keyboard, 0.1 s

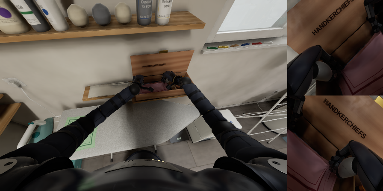R 160 570 561, -20 91 37, -42 -42 81, 0, tips 15 36 124, 24 48 125, 6 45 124, -10 43 56, -22 42 51. L -16 571 529, 7 91 41, -13 42 -90, 0, tips 15 -36 125, 23 -48 125, 6 -47 126, -10 -43 56, -22 -42 51. Base. Head 0 54. Camera 1602, 0 81 58, 100 0 0

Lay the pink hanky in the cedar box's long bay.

-
